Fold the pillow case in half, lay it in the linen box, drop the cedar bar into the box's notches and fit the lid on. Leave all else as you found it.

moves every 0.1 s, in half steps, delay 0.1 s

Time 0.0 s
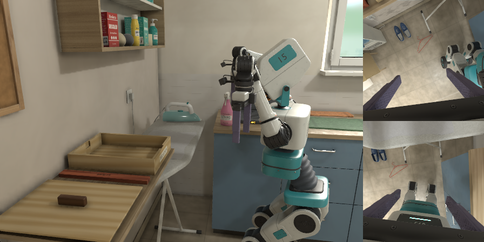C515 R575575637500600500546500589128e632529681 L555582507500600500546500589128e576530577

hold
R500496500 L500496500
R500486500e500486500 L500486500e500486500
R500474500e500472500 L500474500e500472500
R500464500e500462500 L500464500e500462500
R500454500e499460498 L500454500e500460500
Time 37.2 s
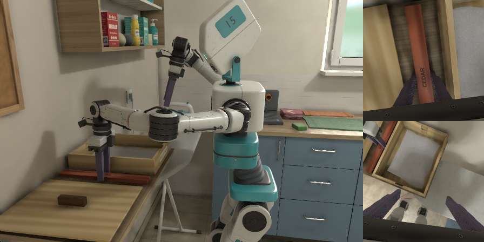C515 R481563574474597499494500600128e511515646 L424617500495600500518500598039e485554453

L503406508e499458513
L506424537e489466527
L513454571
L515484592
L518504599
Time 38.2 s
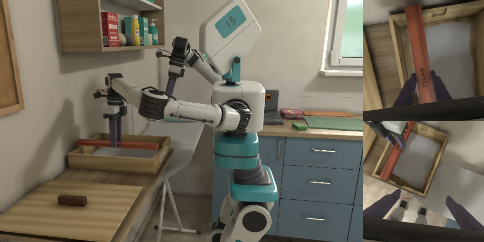C515 R481562574474597499494500600128e511515646 L431599539495600500518501598039e475543479

L512508562
L504504534
L500500510
hold
hold
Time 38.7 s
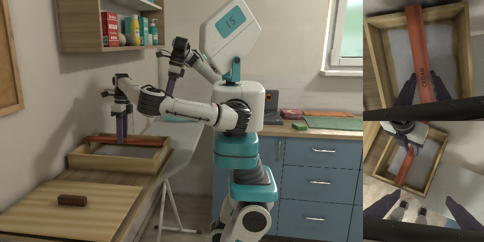C515 R481562574474597499494500600128e511515646 L433601551495600500518501598039e473543486

L503502500e502494496
L506506501501502502500
L504514499
L500522497500500500500
L499524498
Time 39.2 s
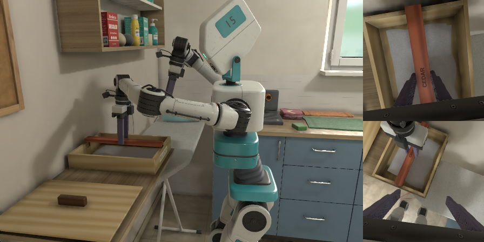C515 R481562574474597499494500600128e511515646 L434603551494600501519500598039e473543485

L500526500
L500526500
L500522500
L500512500
hold
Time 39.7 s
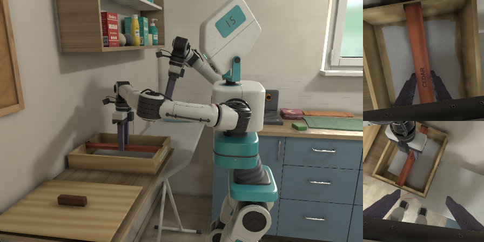C515 R481562574474597499494500600128e511515646 L433609551495600501519500598039e473547484

hold
L501500502500500500515
L501498502
hold
L500492500
L500474500
L500454497
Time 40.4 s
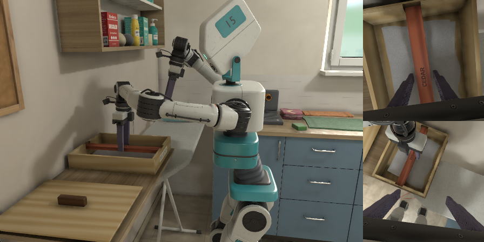C515 R481562574474597499494500600128e511515646 L434607551495600501519500598054e473546484

L497434485
L493426466500500503500
L490446436500500507500
L485474413502500510500
L482492401502498510500
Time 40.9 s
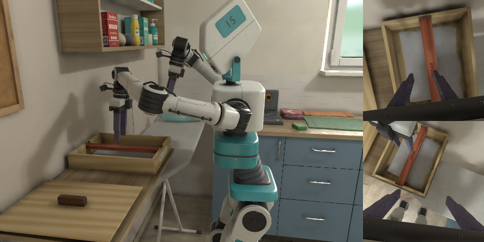C515 R481562574474597499494500600128e511515646 L432593540490600501519501598054e476540479

L484496399502498510500e537504416
L485496401502500510500
L485494401501500512500
L484494399501498512500
L484496399501498509500
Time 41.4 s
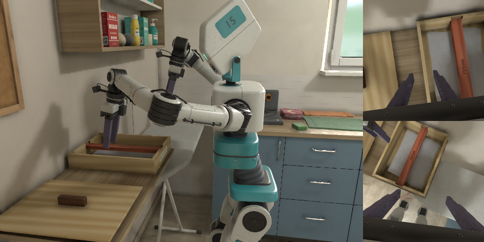C515 R481562574474597499494500600128e511515646 L427591512479598504518500598054e486543455

L482496401501500509500
L482496401501500512500
L484494399501498512500
L485494401501498512500e552510456
L484496399501500512500
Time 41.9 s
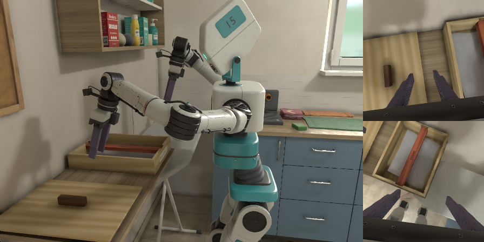C515 R481562574474597499494500600128e511516646 L422590482468595506517500599054e502548437

L484494399502500510500
L484494399502498510500
L483494402501498512500
L485496413500498510500
L489498428500498507500e525502487
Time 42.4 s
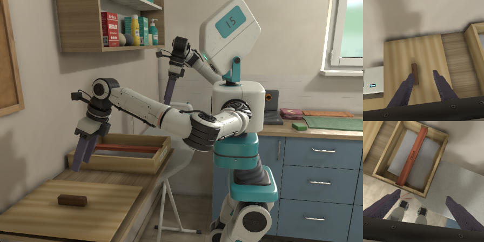C515 R481562574474597499494500600128e511516646 L418588457459591507517499599054e512552430

L493498459499498506500e514498492
Le508496497
hold
hold
L486538505
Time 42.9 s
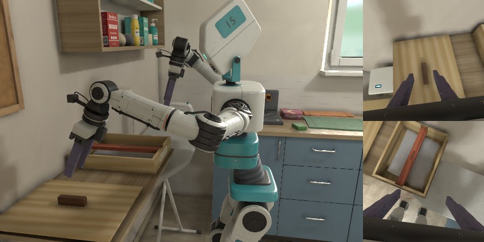C515 R481562574474597499494500600128e511515646 L417588449457590507516500599054e515552429

L475578506
L475598506502502499500
L482594505
L492574503
L498552501
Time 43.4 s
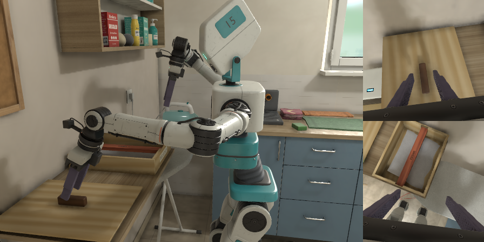C515 R481562574474597499494500600128e511515646 L411611451457590508517499599054e513557429

L500528500
hold
hold
L502500499500500500460
L499500498500500500460
L499500498500500500460
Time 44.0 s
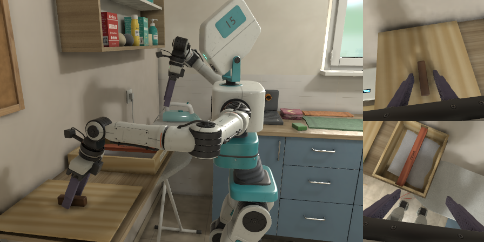C515 R481562574474597499494500600128e511515646 L412615451457590508517499599054e514558429

L500500500
L501500502500500500464
L500500500
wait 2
L501468502
L501432502
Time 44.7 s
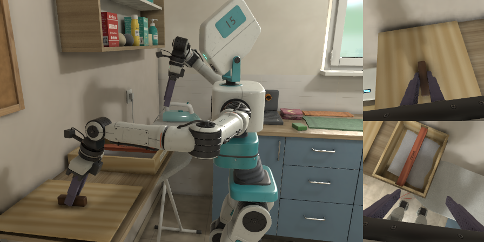C515 R481562574474597499494500600128e511515646 L412614450457590508517500599022e514557429

L499402506
L503394515
L509420545
L515454577
L517482598e489488508
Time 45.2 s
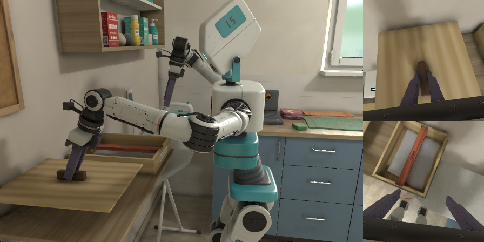C515 R481562574474597499494500600128e511515646 L413592457457590508516499599022e510552431

L522498604e485486510
L523504606500504500500e480488514
L523504606e474488518
L523504606
L523504606
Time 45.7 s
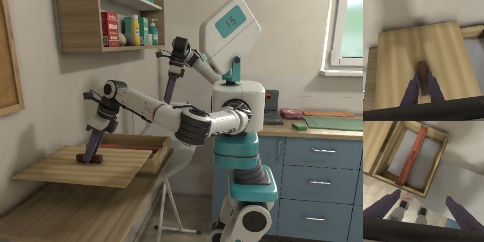C515 R481562574474597499494500600128e511515646 L418592483457590507517500599022e505549434

L523504606
L523504606
L523504606e458480544
L522504604503504500500e458478551
L522504604e457480557
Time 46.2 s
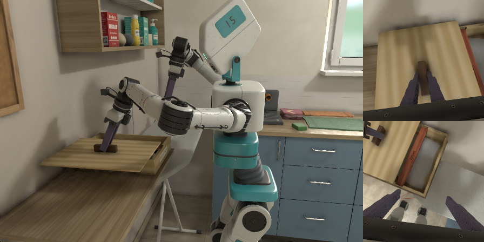C515 R481563574474597499494500600128e511515646 L424594513457590507517500599022e493545446

L522504604
L523504603500502500500
L522502602
L519502587
L514502566
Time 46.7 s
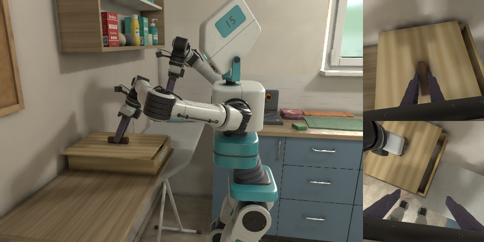C515 R481562574474597499494500600128e511515646 L431596545457590508518500598022e479540468

L508500536
hold
hold
hold
L500498497
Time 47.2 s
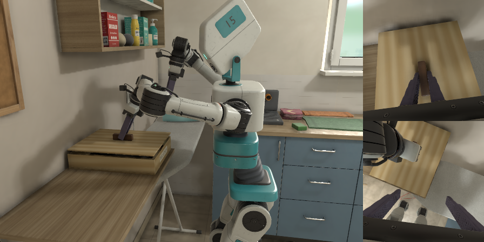C515 R481562574474597499494500600128e511515646 L432596551457590509519500598022e478540472

L500500497
L500508497
L500516500
L500516500
L500514500
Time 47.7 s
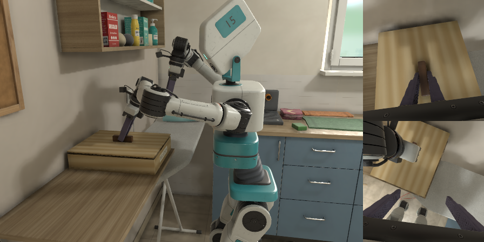C515 R481562574474597499494500600128e511515646 L432599551457590509519500598022e478541472

L502508499
L502506499500500500500
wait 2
L502504499500500500532
L502500499
L502498499
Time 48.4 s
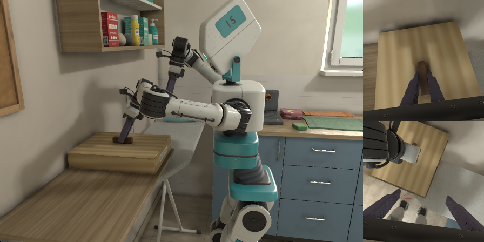C515 R481563574474597499494500600128e511515646 L432600551457590508519500598024e478541472

L502492499
L500480500
L500464500500500500506
L504444499
L510428500499500498536e512460504
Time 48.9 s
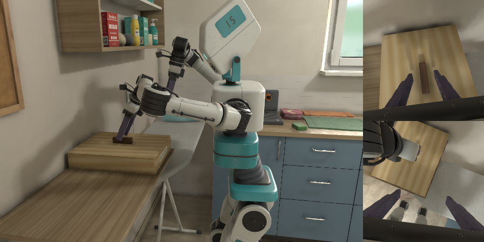C515 R481562574474597499494500600128e511515646 L432594550457590509519500598060e478540472

L527424496
L541432493500500500540
L545444491500500500532
L540458491
L524478496
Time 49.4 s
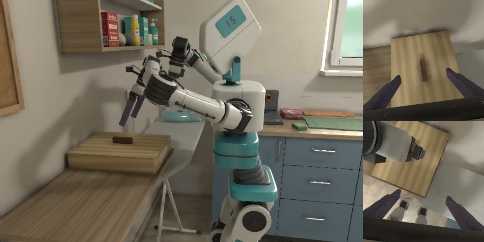C515 R481562574474597499494500600128e511515646 L441575549457590509519500598128e482530471

L508494497
L500500500500500500500
hold
hold
L500500500
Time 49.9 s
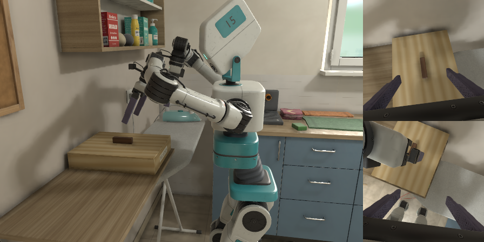C515 R481562574474597499494500600128e511515646 L443574549457590508519500598128e483529470

hold
hold
hold
hold
hold
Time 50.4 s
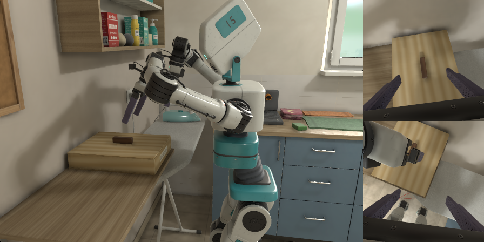C515 R481562574474597499494500600128e511515646 L443574549457590508519500598128e483529470

done
